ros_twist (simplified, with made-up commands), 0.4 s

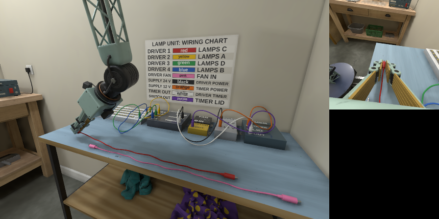R 596 -78 893, 1 75 -66, 100 -2 0, 12. Camera 185 -648 1155, 89 36 -29, 38 -92 0

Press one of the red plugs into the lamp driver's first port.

twist: {linear: {x: 0.064, y: -0.032, z: 0.206}, angular: {x: -0.46, y: -0.10, z: 0.05}}
gripper: {position: 0.000}
